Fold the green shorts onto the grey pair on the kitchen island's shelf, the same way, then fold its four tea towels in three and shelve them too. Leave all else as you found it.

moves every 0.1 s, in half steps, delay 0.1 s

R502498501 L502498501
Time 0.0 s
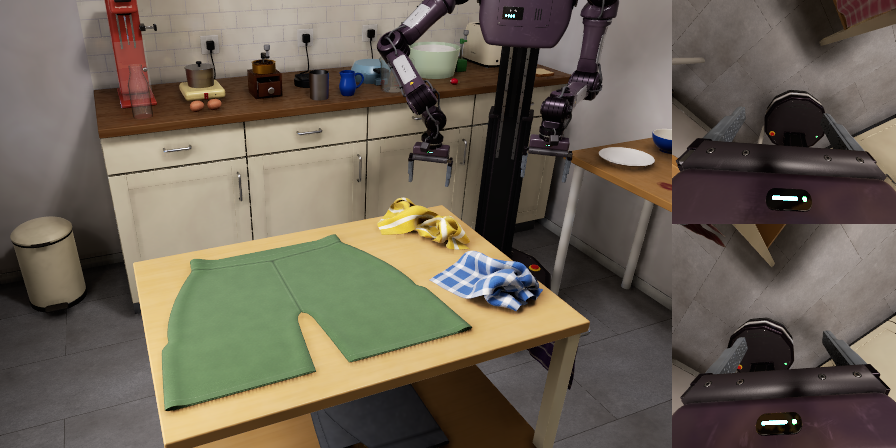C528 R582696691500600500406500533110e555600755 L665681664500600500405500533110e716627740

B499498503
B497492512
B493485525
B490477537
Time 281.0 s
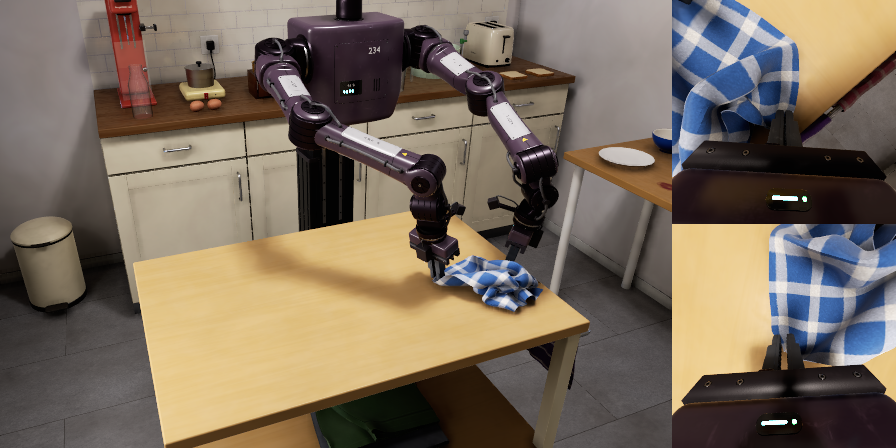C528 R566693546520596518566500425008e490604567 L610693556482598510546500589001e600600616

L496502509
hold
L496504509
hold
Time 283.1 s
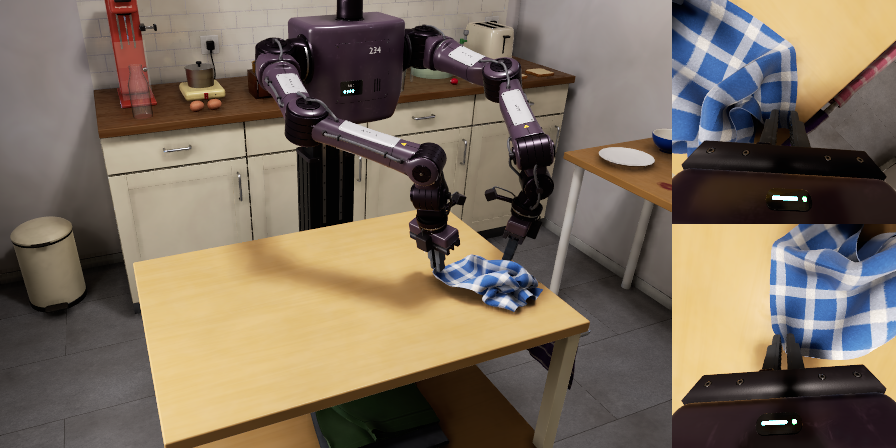C528 R565687546520596518566500425007e487602566 L609689556487599507550500587028e610593621

L498516504
L498512506
L498508506
L498504504498500499500
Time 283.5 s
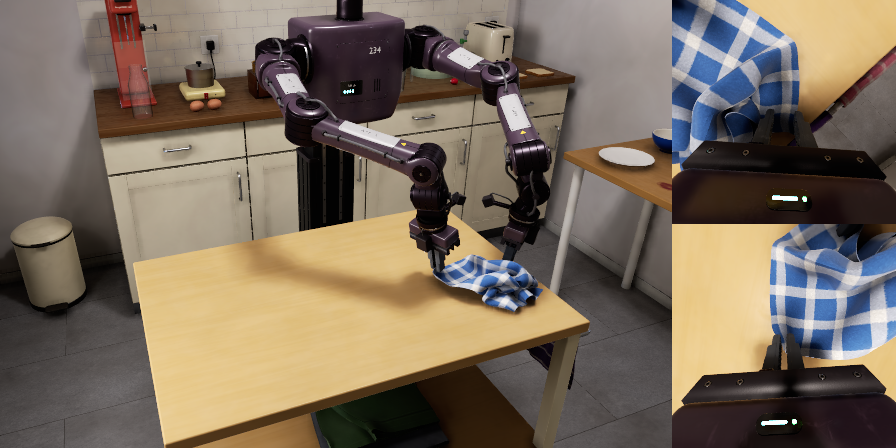C528 R565687546520596518566500425007e487602566 L610693556488599507551500586028e608595620

hold
hold
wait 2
L497496507
L496496509
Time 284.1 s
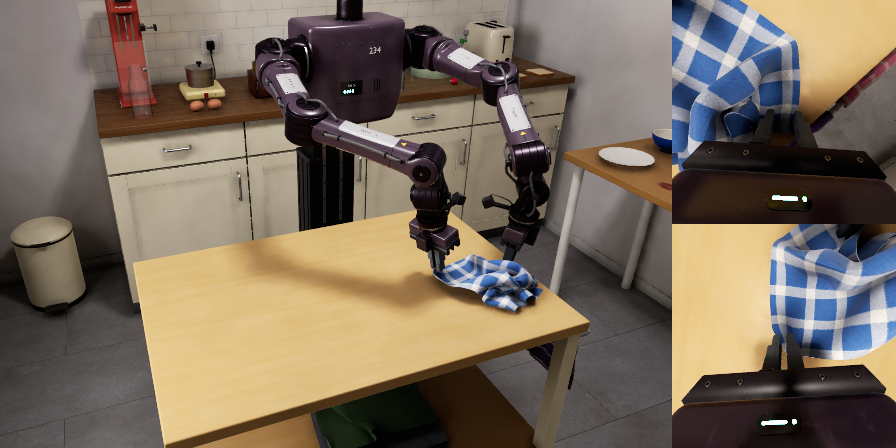C528 R565687546520596518566500425007e487602566 L610693556488599507551500586028e609595621

hold
hold
hold
hold
L498502506
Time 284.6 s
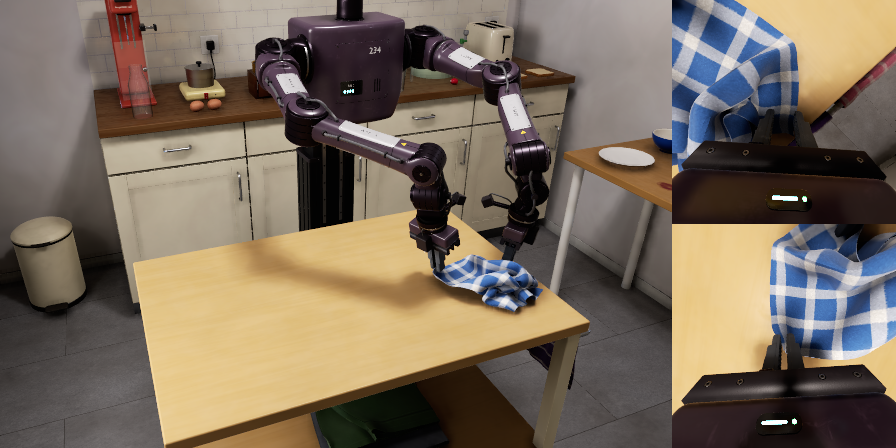C528 R565687546520596518566500425007e487602566 L609693557488599507551500586028e610595621

L498504506
L498504506
L498504504
L498504504
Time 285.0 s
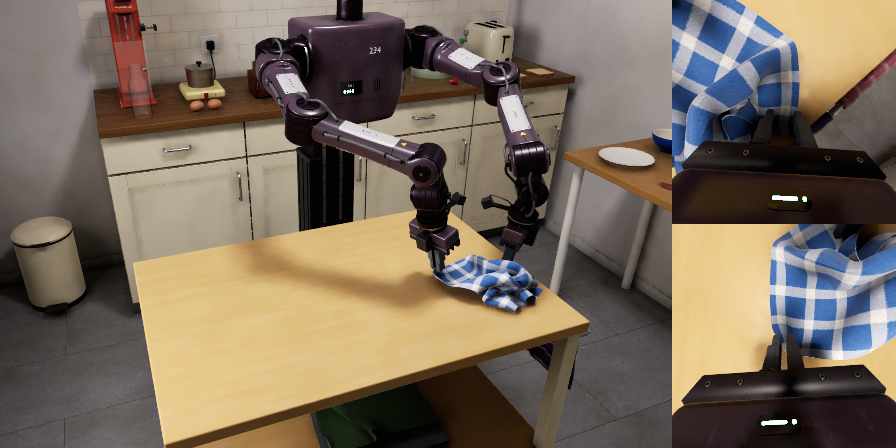C528 R565687547520596518566500425007e487602566 L609694557488599507551500586028e609595621

L498504506500500500496
hold
hold
hold
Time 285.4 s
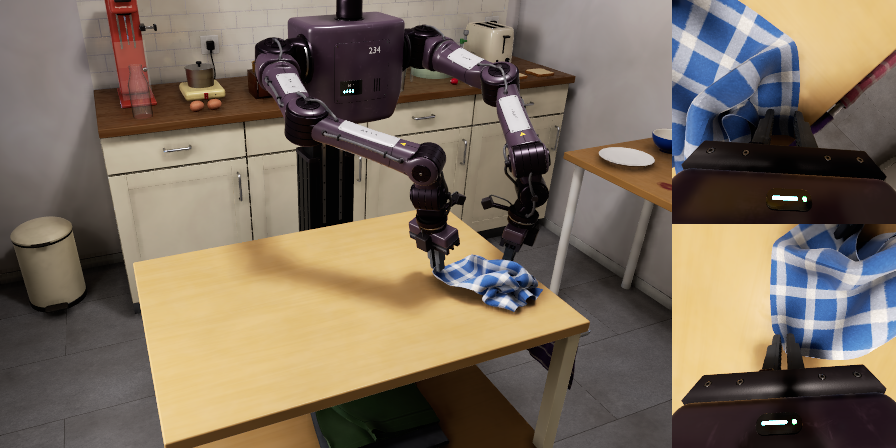C528 R565687547520596518566500425007e487602566 L609694557488599507551500586024e609595621

hold
hold
L496504505500500500496
hold
hold
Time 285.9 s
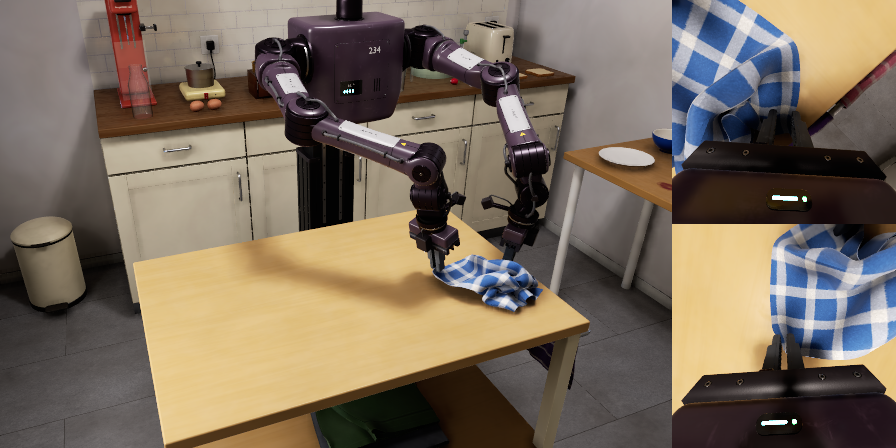C528 R565687547520596518566500425007e487602566 L609694557488599507550500586020e609595621

hold
L498504506500500500496
hold
L497502507500500500497
hold
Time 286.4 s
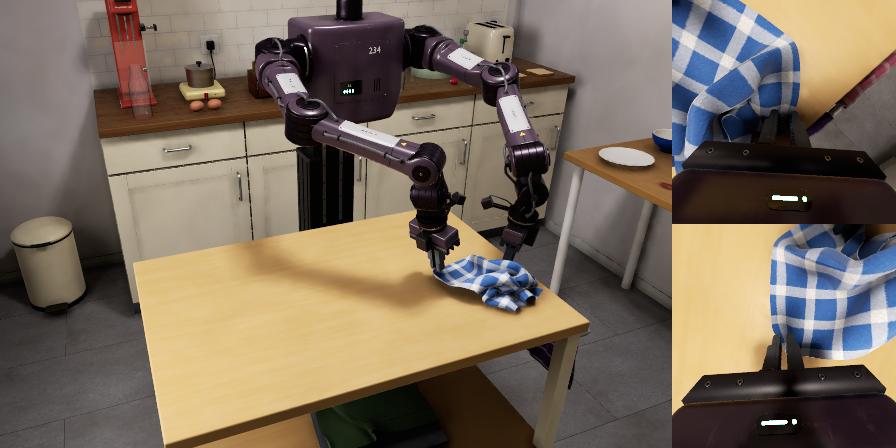C528 R565687547520596518566500425007e487602566 L609694557488599506550500586014e609595621

L498504506502500501497
hold
hold
hold
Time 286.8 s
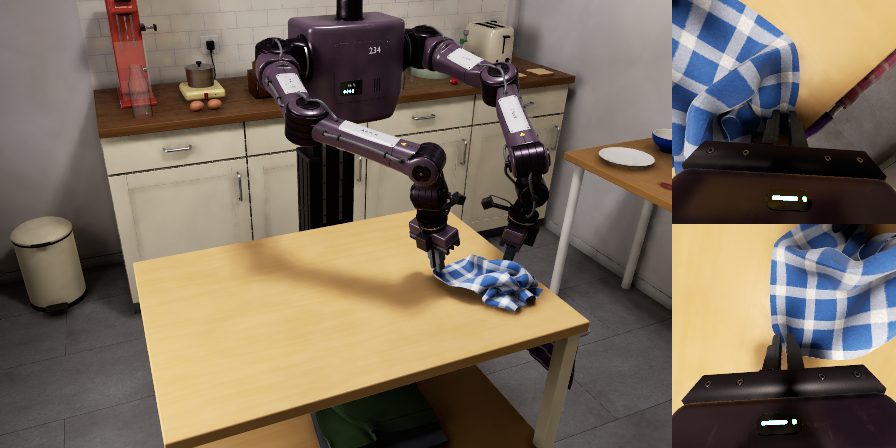C528 R565687547520596518566500425007e487602566 L609694557488599507550500586011e608595621

L495502507500500500497
L495504507500500500507
hold
hold
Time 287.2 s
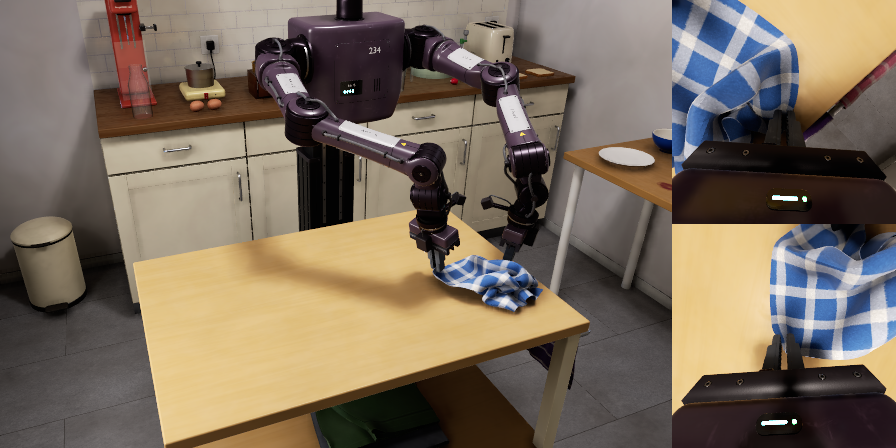C528 R565687547520596518566500425007e487602566 L609694557488599507550500586007e609595621

L498502506500502500495
L498504506
hold
hold
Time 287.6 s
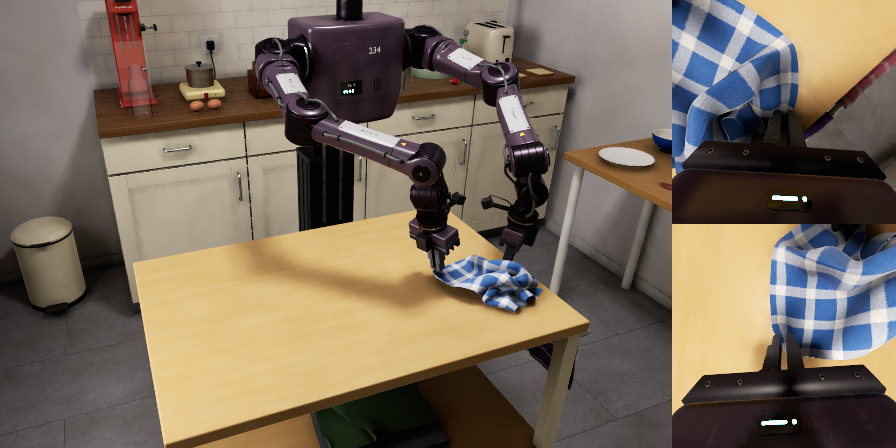C528 R565687547520596518566500425007e487602566 L609694557488599507551500586002e609595621

hold
L497504507
hold
hold
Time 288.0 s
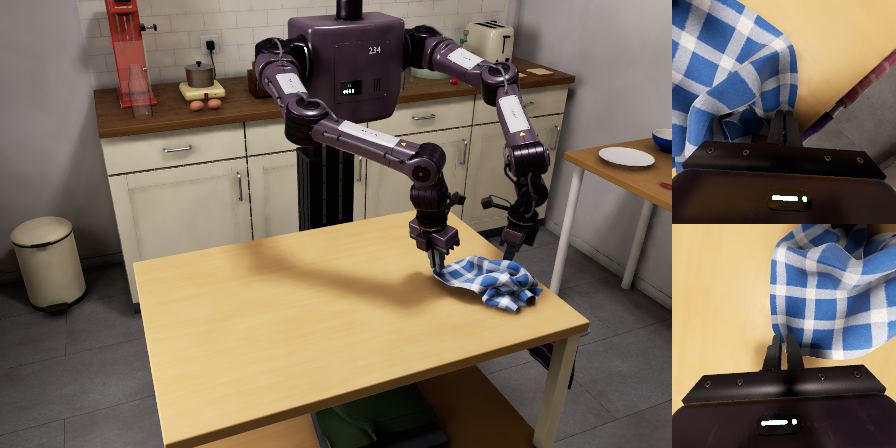C528 R565687546520596518566500425007e487602566 L609694557488599507551500586002e609595621

hold
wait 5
R496486500500502500500 L494488508502496501500
R492472499e498482495 L493470510501492503500
R488458497498504499500e485464489 L492448509501488503500
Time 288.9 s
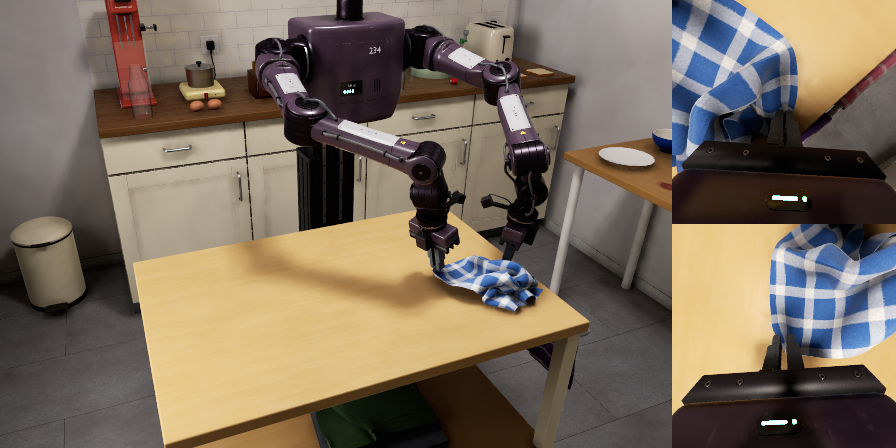C528 R565684546520596518565501424007e486600565 L609691557487599507549500587002e611594622

R484452497498506499500e480458487 L487436510500486504500e518462510
R480452496496508498500e476468490 L486442511498480504500e526464516
R480460496494508498500e471482492 L487450510496472505500e529472524
R483462495495508496500e471478492 L485452509496470505500e526474525
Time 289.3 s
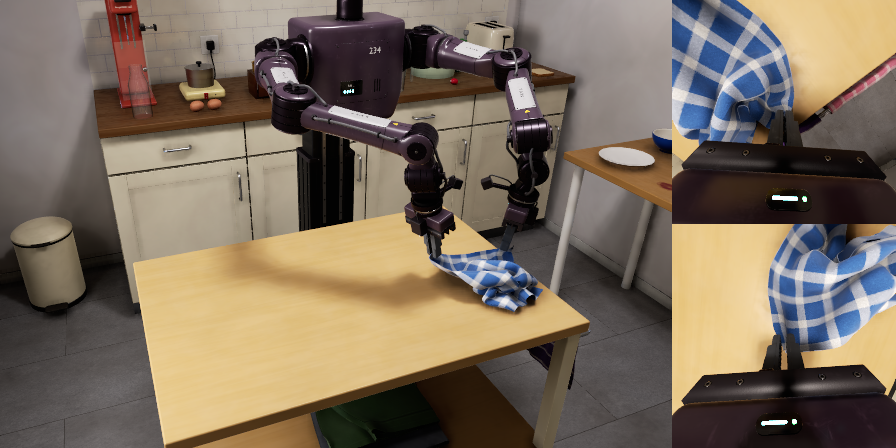C528 R561675545522597513561497421008e478593562 L607679559484599503534503594002e619586628

R481458494495508496500e471470492 L485450509495470507500
R478454495495508496500e471474492 L485446509495470507500
R478454495495508496500e469478495 L485444509496470505500
R478452495495508496500 L483444508494470504500
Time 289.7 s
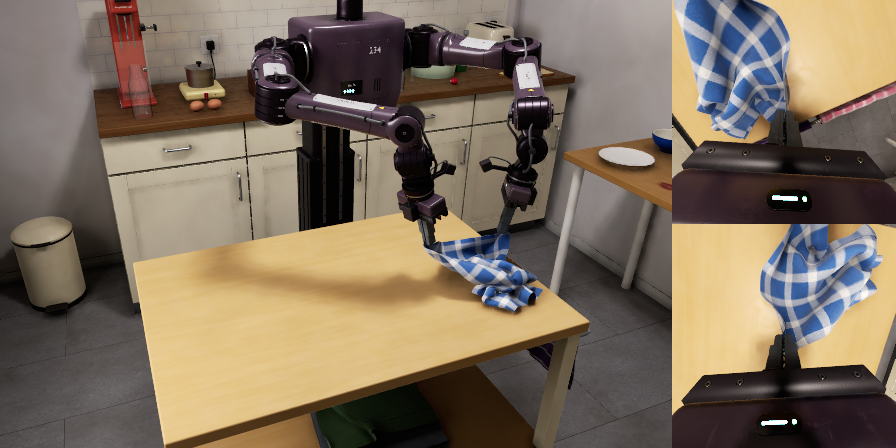C528 R557664543526596507555491417002e470587560 L603665560480598494508508599002e626581636

R478450495494508498500e473470497 L483444508494470504500
R476444496494508498500e471462501 L483438508494472504500e517474527
R473436497494508498500e469462502 L482432507492474503500e514464528
R471432496493508497500e465458505 L478432510492476503500
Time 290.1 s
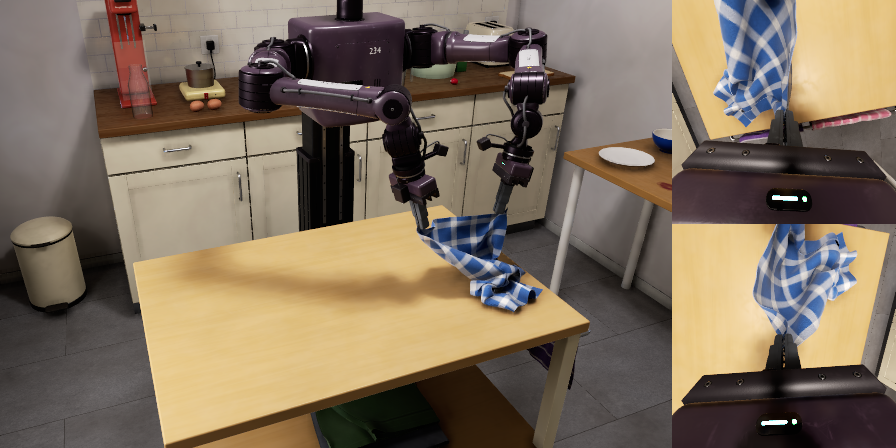C528 R552651541529596501549486414002e462579560 L600652562480597484487514598002e631576644

R472432499493508495500e466456507 L479430508492476503500
R474432500495508496500e470458509 L480430506492476503500e505470519
R475430498494506498500e475454513 L480432506492476503500e503464519
R477430499493506497500e475458513 L482430507493478501500
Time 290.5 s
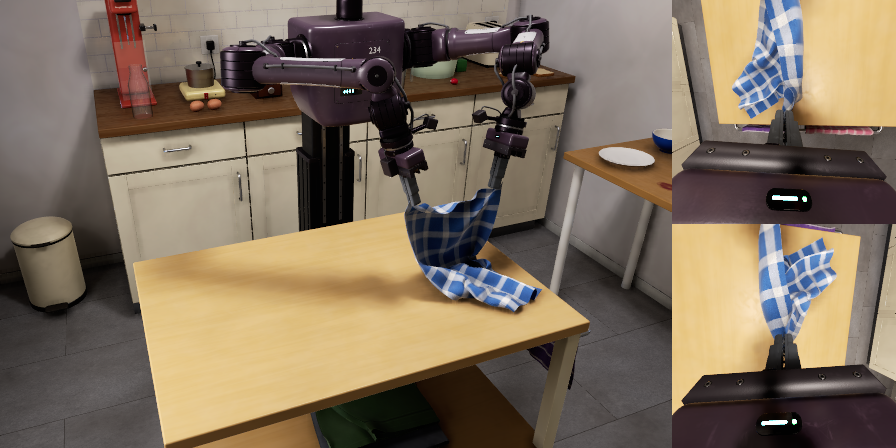C528 R547638541531595496544481412002e453569563 L596638563482595475471519594002e633569650

R478430499493506497500e478458515 L482428505491482500500e499468513
R480428500493504497500e481454518 L485428504492488499500e494460513
R484428502491502496500e484460517 L485428504493494497500e489454510
R486428503491502496500e485458520 L485428504491496496500e488454512
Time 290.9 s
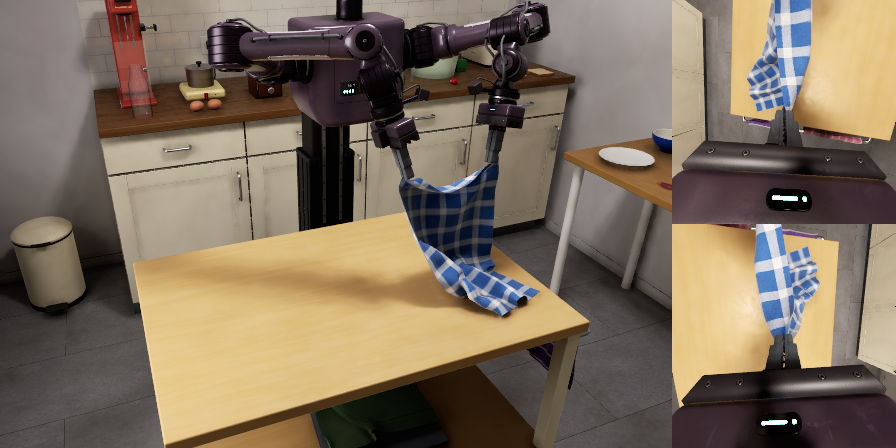C528 R542620540534593488541474413002e447560567 L592621563486593467462526589002e632561654

R487428501491502496500e487456520 L488430503491496496500e489460510
R490442502493500497500e491462520 L489444504493496497500e488466508
R493460501494500498500e495470515 L492460503e489470506
R497478501e500484509 L497478501498498499500e492482503
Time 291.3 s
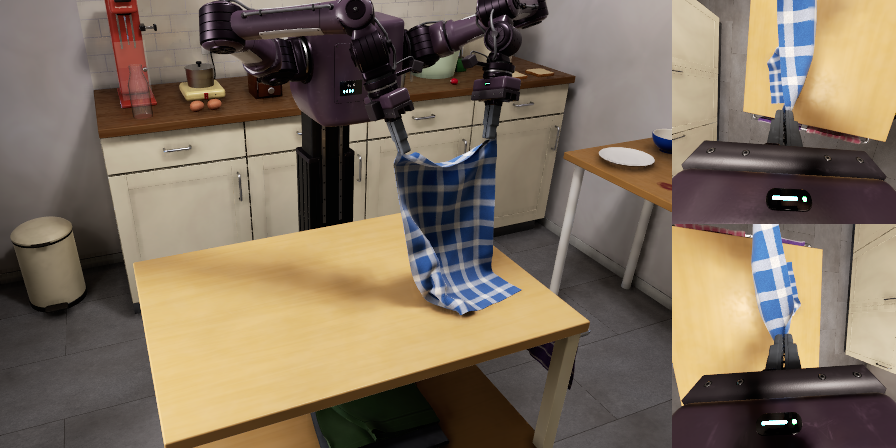C528 R541609540536592484540469414002e444551571 L590610564488592463460530587002e630552657

L500492500
hold
hold
hold
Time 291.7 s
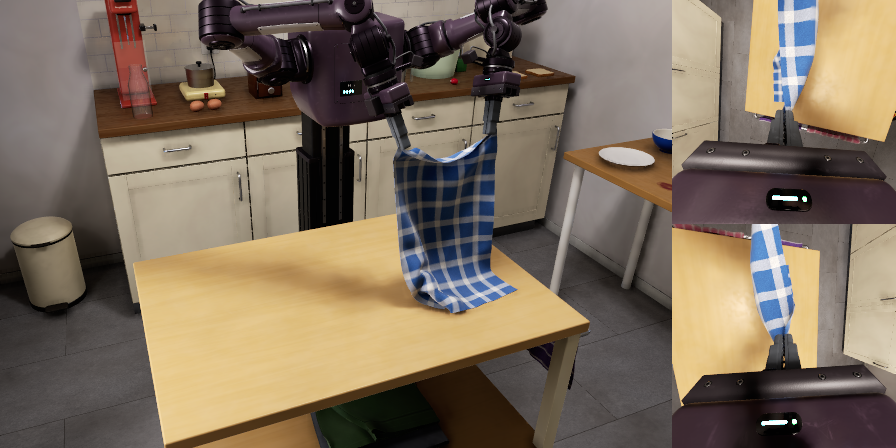C528 R541609540536592484540469414002e444550572 L591610564489592462460530586002e630552657

hold
hold
hold
hold
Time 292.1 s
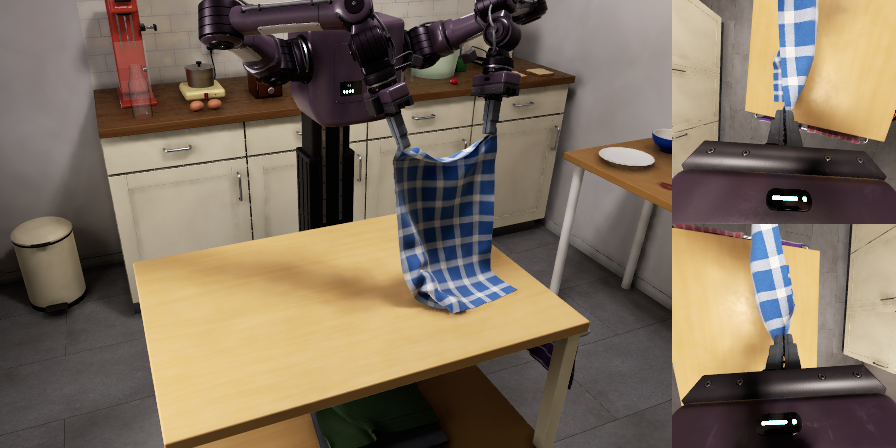C528 R541609540536592484540469414002e444550572 L590609564489592462460531586002e630552657

hold
R498494504e505494498 L499494502e500496496
R498482504e505482498 L498482504e500484496
R499466502e505468498 L498468504e499470497
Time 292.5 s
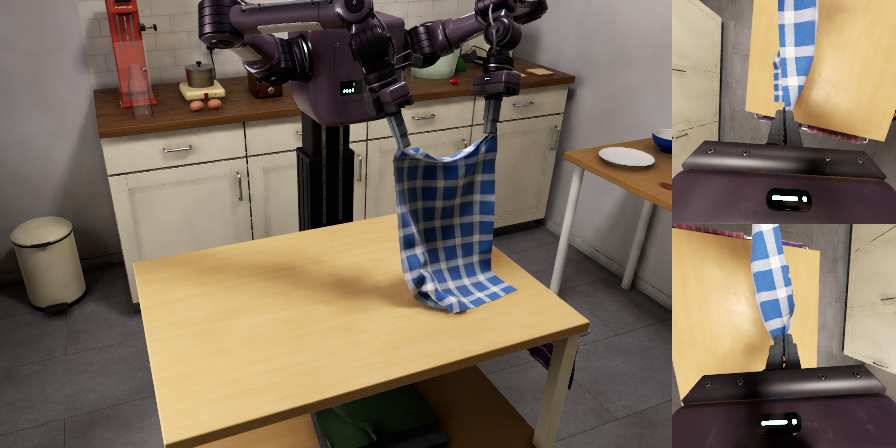C528 R541607540536592484540469414002e444548572 L591608564489592462460530586002e630550657

R498456504e507460499 L498456504e497460497
R498446504e507456499 L499446502e495456496
R499450502e507458499 L499450502e498458495
R499456502e507460499 L499456502e498460495
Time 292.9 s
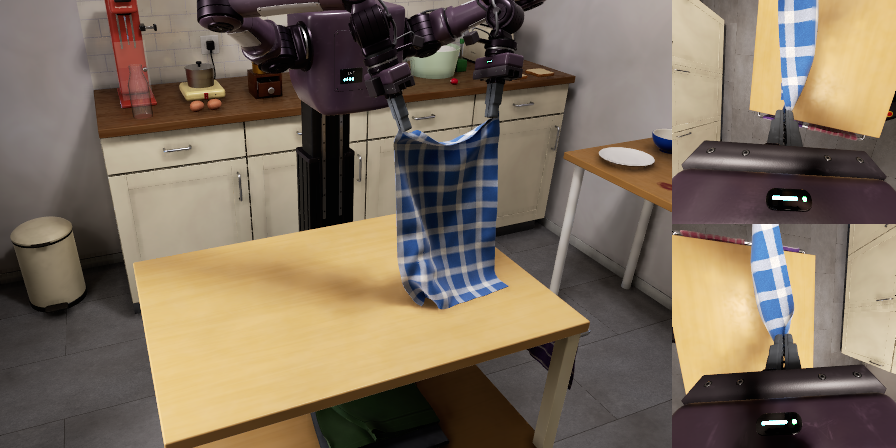C528 R541596540536592484540469414002e444539572 L591597564489592462460531586002e629541658

R499462502e505462498 L499462502e500464496
R499460502e505462498 L499460502e500462496
R499460502e505462498 L498460504e500462496
R498460504e505462498 L498460504e500462496
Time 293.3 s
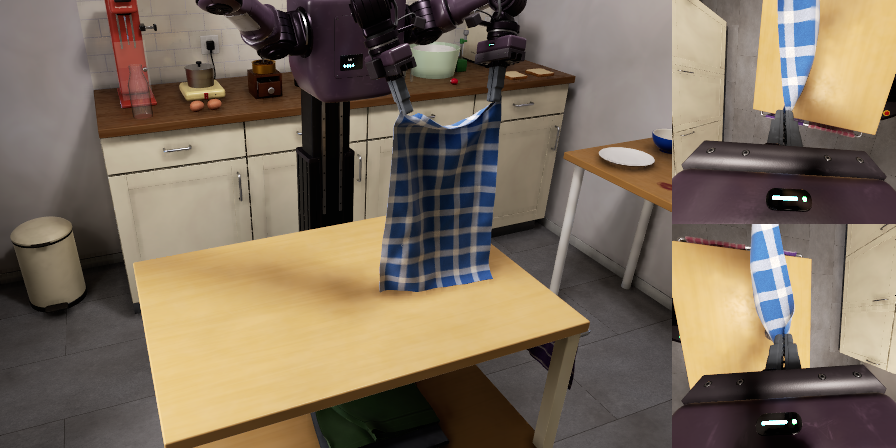C528 R541588540536592484540469414002e444530572 L591588564489592462460531586002e629532657

R498460504e505462498 L498460504e500462496
R499460502e505462498 L499460502e498460495
R499466502e505464498 L499466502e500462496
R499478502e504472495 L499478502e502472496
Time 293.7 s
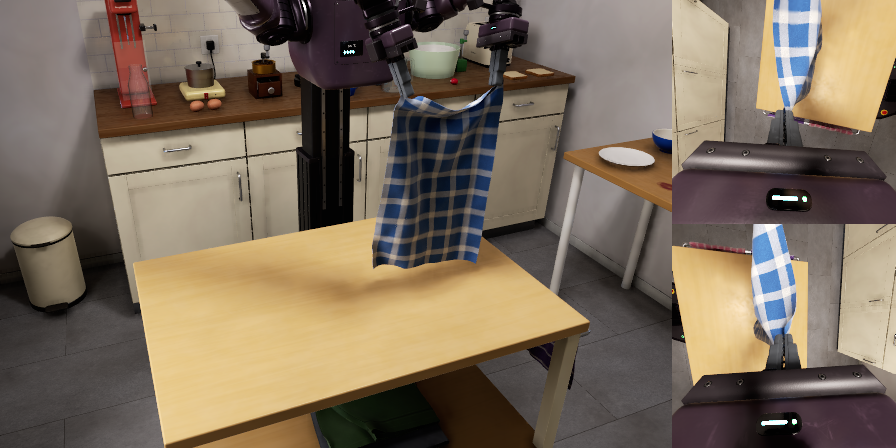C528 R541579540536592483540469414002e444522572 L591580564489592462460531586002e629523657

hold
hold
hold
hold
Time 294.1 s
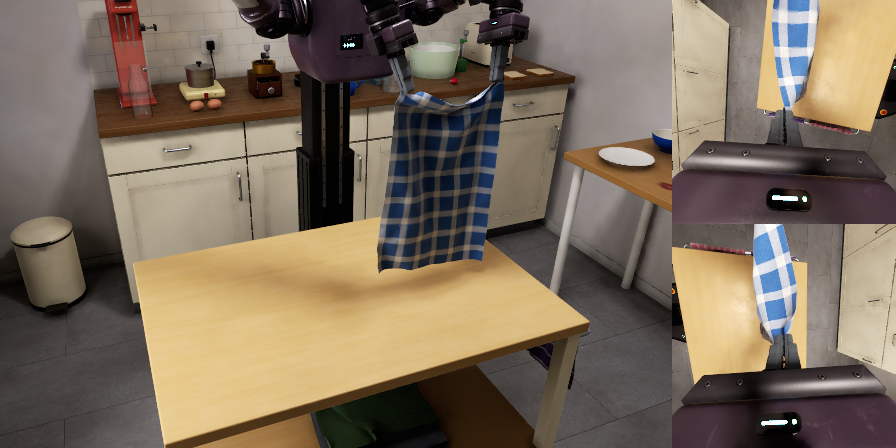C528 R541579540536592484540469414002e444520572 L591580564489592462460530586002e630522657

hold
hold
hold
hold
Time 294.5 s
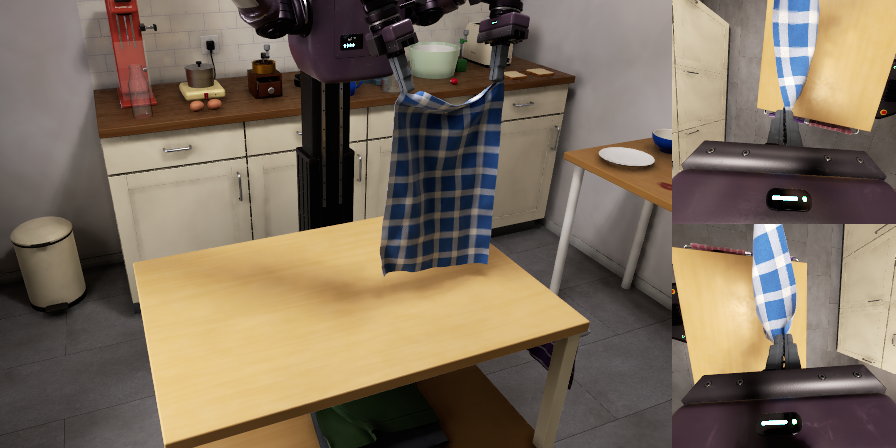C528 R541579540536592484540469414002e444520572 L591579564489592462460531586002e630522658

hold
hold
hold
hold
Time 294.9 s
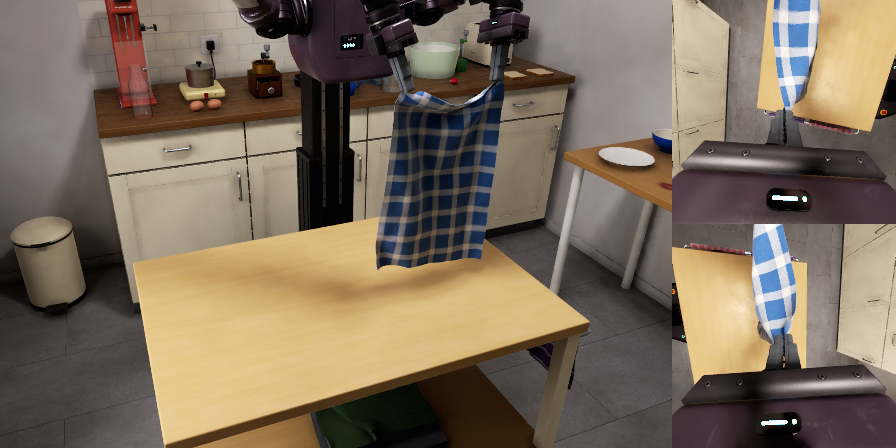C528 R541579540536592484540469414002e444520572 L591580564489592462460531586002e630522658

hold
hold
hold
hold
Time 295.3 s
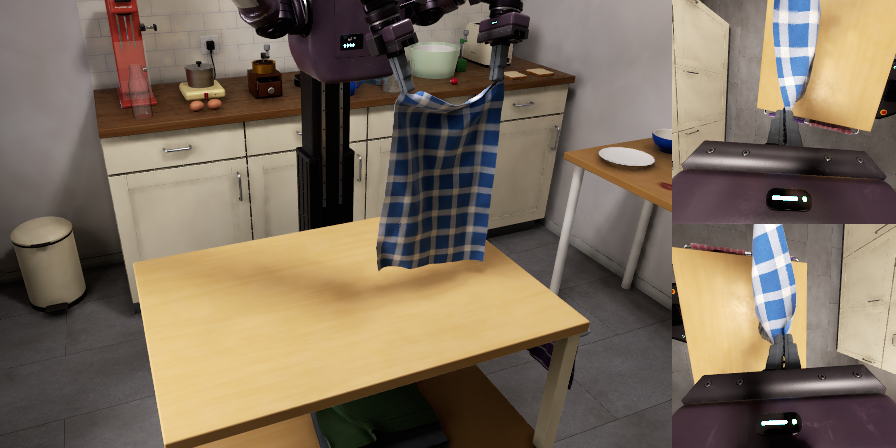C528 R541579540536592484540469414002e444520572 L591580564489592462460531586002e630522658

hold
hold
hold
hold
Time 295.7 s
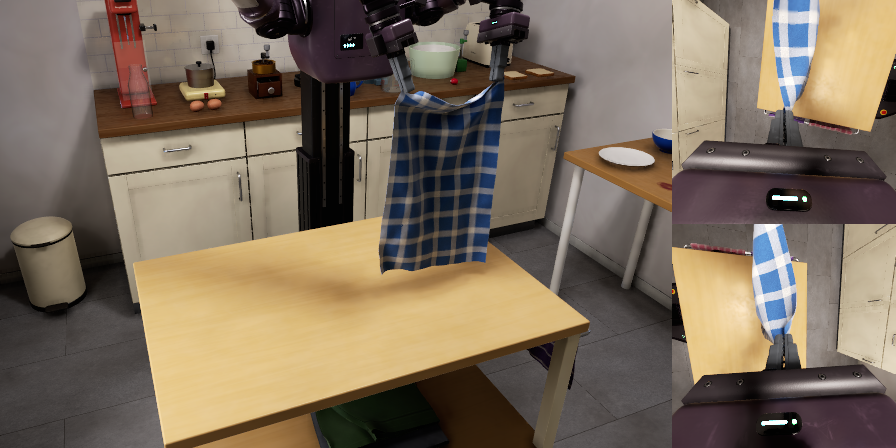C528 R541579540536592484540469414002e444520572 L591580564489592462460531586002e630522658

hold
hold
hold
hold
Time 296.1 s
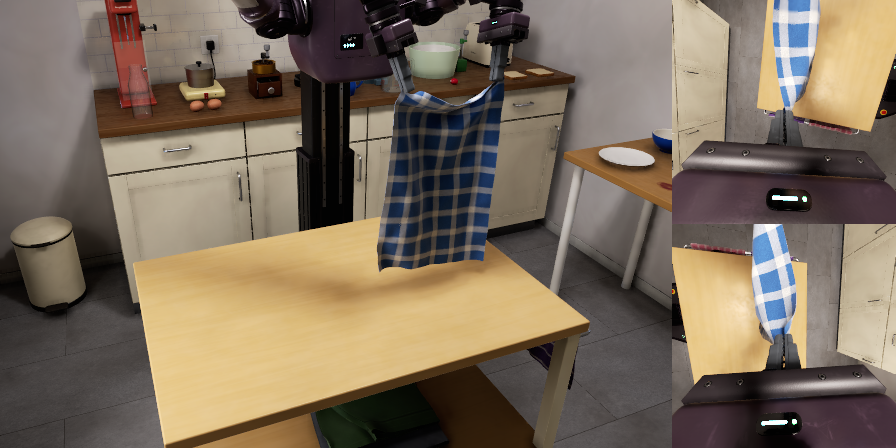C528 R541579540536592484540469414002e444520572 L591579564489592462460531586002e630522658

hold
hold
hold
B498496500
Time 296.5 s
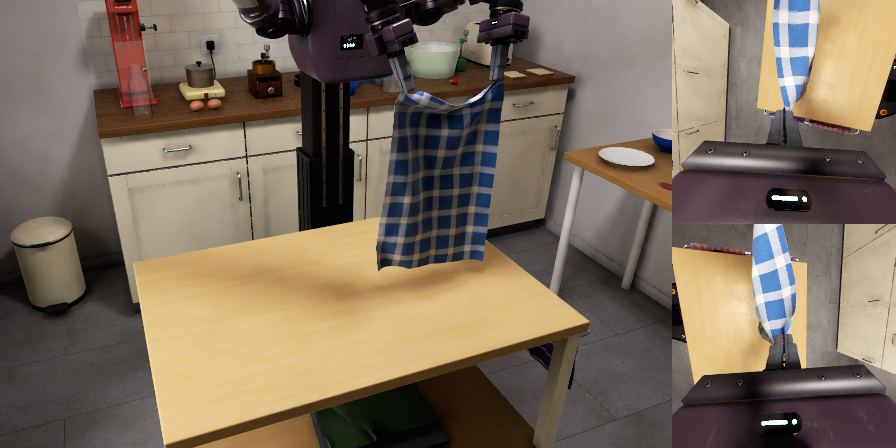C528 R541579540536592484540469414002e444520572 L591579564489592462460531586002e630522658

B496488499
B493478498
B489470497
R483498499 L483496499 B486463496
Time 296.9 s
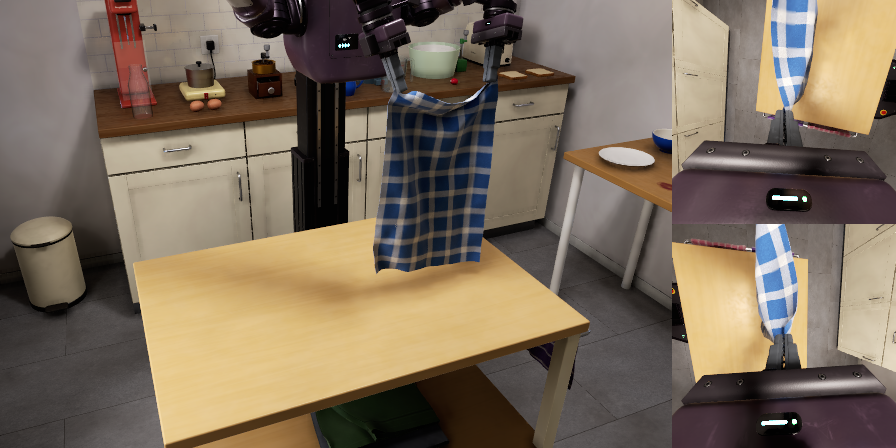C528 R530579539536592483539469413002e434520571 L580580562488592462460530587002e620521656

B484456496
B482450496
B480446495
B479443495
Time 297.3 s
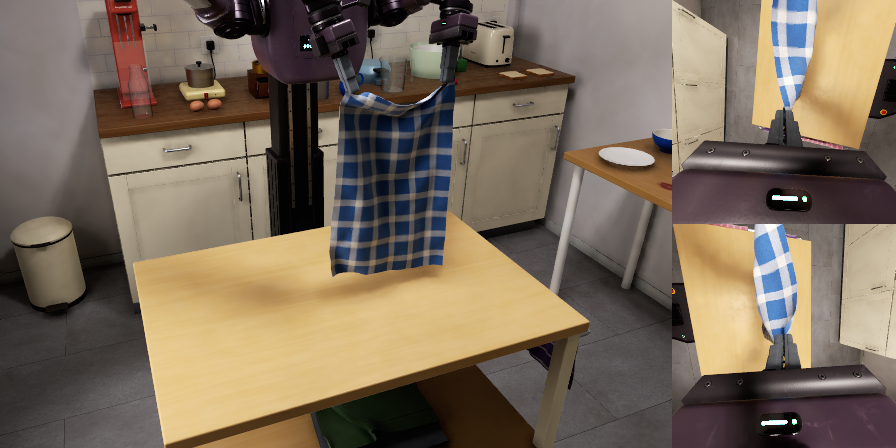C528 R506579537536592483538469413002e410520571 L556579560488592462462531587002e597522653

B479441495
B479440494
B478440494
B478442495
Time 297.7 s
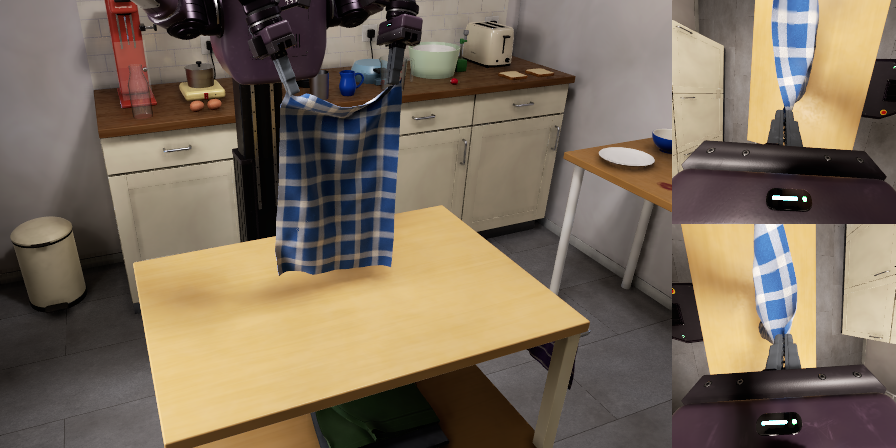C528 R476579535535592482537469412002e380520570 L526580556487592463463530588002e569522649

B480445495
B482449495
B483454496
B485460497
